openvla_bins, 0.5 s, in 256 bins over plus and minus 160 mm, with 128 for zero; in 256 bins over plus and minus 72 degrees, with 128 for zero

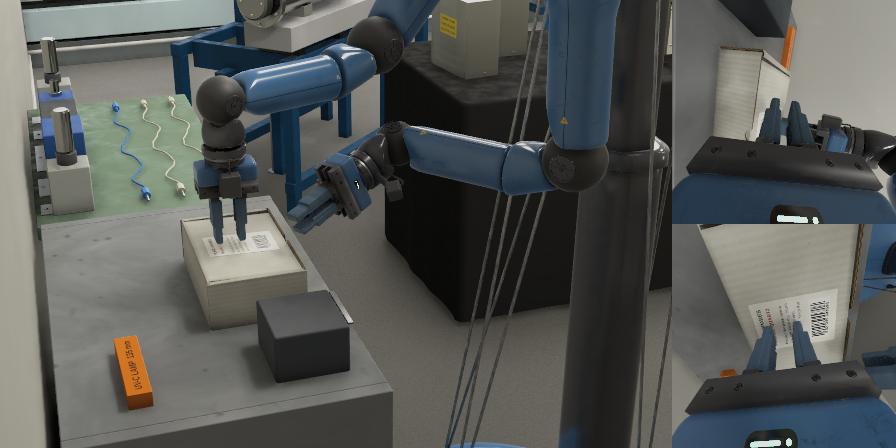R -173 14 1685, 2 91 41, 96 -14 26, 26. L -57 -6 1657, -71 58 -40, -38 -79 -48, 14. Base. Camera 1701, -2 -91 -41

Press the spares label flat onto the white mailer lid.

148 137 139 127 127 131 71 165 135 55 128 130 125 162 128 128 128
